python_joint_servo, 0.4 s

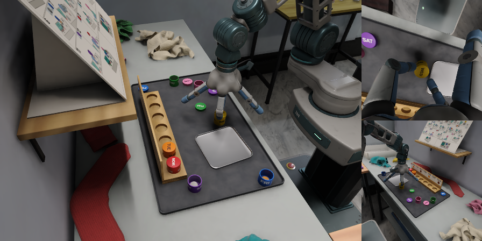R joints 83 -96 18 110 0 52 -47, 433 -83 66, 0 0 -100, 50 87 0, 43, tips 0 -31 157, 124 0 138, 0 31 157, -124 0 138. Torso joints 523. Base. Camera 746 526 650, -20 -70 -69, -96 28 -1
arm.servo_j([1.456, -1.681, 0.307, 1.921, -0.003, 0.911, -0.822])
arm.gripper.move(0.043)
arm.move_thumb(0.000, -0.031, 0.157)
arm.move_index(0.124, 0.000, 0.138)
arm.move_middle(0.000, 0.031, 0.157)
arm.move_ring(-0.124, 0.000, 0.138)
torso.move(0.523)
base.move(0.000, 0.000, 0.000)

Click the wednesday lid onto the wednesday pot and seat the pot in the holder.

arm.gripper.move(0.030)
arm.move_thumb(0.000, -0.024, 0.157)
arm.move_middle(0.000, 0.023, 0.157)
